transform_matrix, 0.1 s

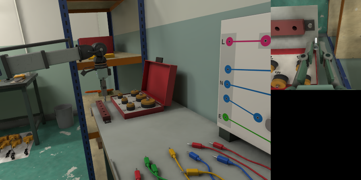R 751 91 50, 0 0 -100, 1 100 0, 13. Camera 611 -871 310, 30 92 -26, 94 -33 -8
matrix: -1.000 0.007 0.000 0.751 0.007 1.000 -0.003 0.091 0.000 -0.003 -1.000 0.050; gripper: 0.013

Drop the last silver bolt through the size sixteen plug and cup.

matrix: -1.000 0.007 -0.002 0.757 0.007 1.000 -0.003 0.087 0.002 -0.003 -1.000 0.077; gripper: 0.000
